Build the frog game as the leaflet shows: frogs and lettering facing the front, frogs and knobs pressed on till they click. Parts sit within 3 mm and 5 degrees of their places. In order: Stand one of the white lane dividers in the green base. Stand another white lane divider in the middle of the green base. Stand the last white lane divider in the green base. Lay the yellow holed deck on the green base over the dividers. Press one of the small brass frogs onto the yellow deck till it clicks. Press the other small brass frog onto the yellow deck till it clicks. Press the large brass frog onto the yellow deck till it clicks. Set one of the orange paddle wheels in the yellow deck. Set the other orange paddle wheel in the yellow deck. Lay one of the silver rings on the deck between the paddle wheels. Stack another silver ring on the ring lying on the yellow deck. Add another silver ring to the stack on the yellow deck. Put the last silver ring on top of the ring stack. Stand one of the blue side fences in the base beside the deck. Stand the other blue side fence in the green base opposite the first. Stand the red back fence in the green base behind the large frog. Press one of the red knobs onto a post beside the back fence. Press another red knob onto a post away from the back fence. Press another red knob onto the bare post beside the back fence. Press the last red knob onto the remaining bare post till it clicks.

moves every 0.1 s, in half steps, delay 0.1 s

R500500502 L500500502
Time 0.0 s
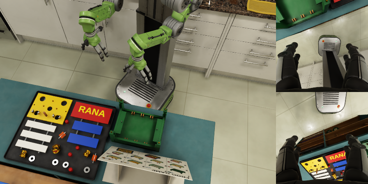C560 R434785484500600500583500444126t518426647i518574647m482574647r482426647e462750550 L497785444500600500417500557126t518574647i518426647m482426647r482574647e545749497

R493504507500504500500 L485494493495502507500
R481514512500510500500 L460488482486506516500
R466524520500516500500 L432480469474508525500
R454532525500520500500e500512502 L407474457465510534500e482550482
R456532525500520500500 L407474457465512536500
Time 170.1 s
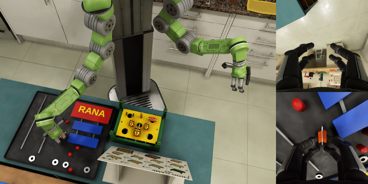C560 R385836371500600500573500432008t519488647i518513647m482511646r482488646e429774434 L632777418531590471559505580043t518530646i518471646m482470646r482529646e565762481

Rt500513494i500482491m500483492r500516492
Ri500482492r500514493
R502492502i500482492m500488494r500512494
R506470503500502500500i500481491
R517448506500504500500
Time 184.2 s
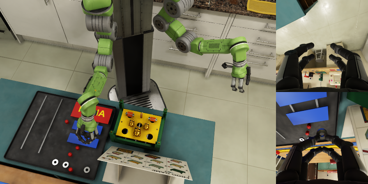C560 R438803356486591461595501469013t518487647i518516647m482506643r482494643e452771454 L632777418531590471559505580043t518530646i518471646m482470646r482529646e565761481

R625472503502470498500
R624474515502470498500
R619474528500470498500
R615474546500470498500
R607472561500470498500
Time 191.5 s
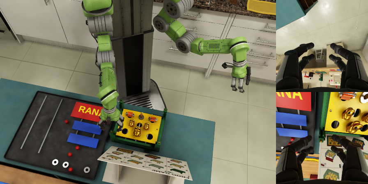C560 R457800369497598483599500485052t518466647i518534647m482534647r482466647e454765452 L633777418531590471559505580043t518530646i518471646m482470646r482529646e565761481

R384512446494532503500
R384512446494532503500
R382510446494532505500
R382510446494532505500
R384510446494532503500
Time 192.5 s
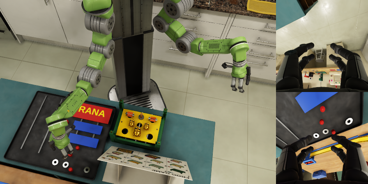C560 R395808340483597482574501433052t518466647i518534647m482534647r482466647e434762422 L632777418531590471559505580043t518530646i518471646m482470646r482529646e565761481

R422574464496522502500
R447590475496514502500
R475584489496508502500
R494562497
R500534500
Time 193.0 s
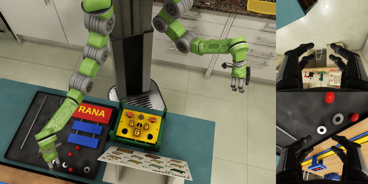C560 R382828334480596483565500424052t518466647i518534647m482534647r482466647e428762415 L632777418531590471559505580043t518530646i518471646m482470646r482529646e565761481

R502514502
R502504502
R502502502
hold
hold
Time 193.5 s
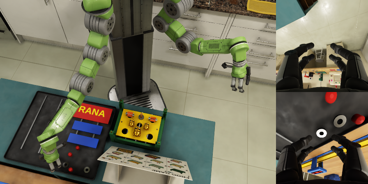C560 R382830334479596482565500424052t518466647i518534647m482534647r482466647e428763415 L632777418531590471559505580043t518530646i518471646m482470646r482529646e565761481

hold
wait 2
R502498502
R504498502
hold
hold
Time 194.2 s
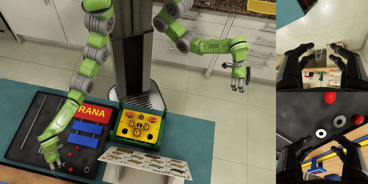C560 R382830334479596482565500424052t518466647i518534647m482534647r482466647e428763415 L632777418531590471559505580043t518530646i518471646m482470646r482529646e565761481

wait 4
R498506504t500506500i500494500m500494500r500506500
R496514504498500500500t500511500i500489500m500489500r500511500
R498514504t500512500i500488500m500488500r500512500
R500510504t500512500i500488500m500488500r500512500
R500508502t500512500i500488500m500488500r500512500
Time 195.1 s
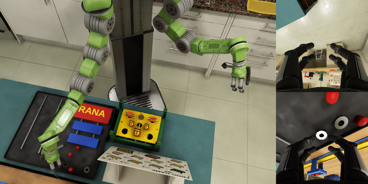C560 R382833334479596482565500424027t518479647i518522647m482522647r482478647e428764415 L632777418531590471559505580043t518530646i518471646m482470646r482529646e565761481

R500504502t500508500
R500502502t500504499i500494498m500494498r500506498
Rt500507497i500488496m500489496r500511496
Rt500508497i500487495m500489496r500510496
Rt500509497i500486495m500490497r500509497
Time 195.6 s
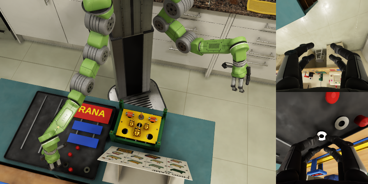C560 R382834334479596481565499424015t518485646i518516647m482508644r482492644e428764415 L632777419531590471559505580043t518530646i518471646m482470646r482529646e565761481

Rt500510496i500484494m500494497r500506497
Rt500511495i500483493m500494497r500506497
Rt500512496i500482493m500493497r500508497
R500498504t500513495i500480492m500492496r500508496
R503476506t500514494i500479491m500491495r500510495
R511448507500498500500
R536424518500490500500t500513494i500481492m500492496r500508496
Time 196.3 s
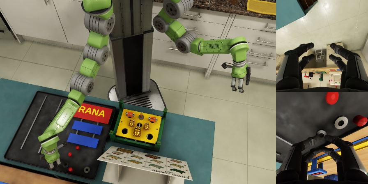C560 R383829335479596481566500424013t518486647i518515647m482506643r482494643e429764416 L632777418531590471559505580043t518530646i518471646m482470646r482529646e565761481

R564416534500482500500t500514494i500479491m500490496r500510496
R591430547500476500500
R606450555500472500500
R614462557502468500500m500490495r500510495
R614464555502468500500
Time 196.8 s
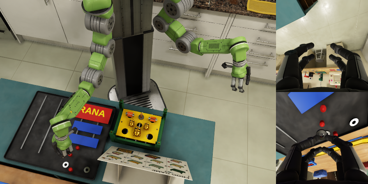C560 R406812346483596477581500441013t518486647i518515647m482506643r482494643e441770432 L632777419531590471559505580043t518530646i518471646m482470646r482529646e565761481

R614464555502468498500
R614466555502468498500
R616464550502468500500
R617464546502468500500
R621464538502468498500
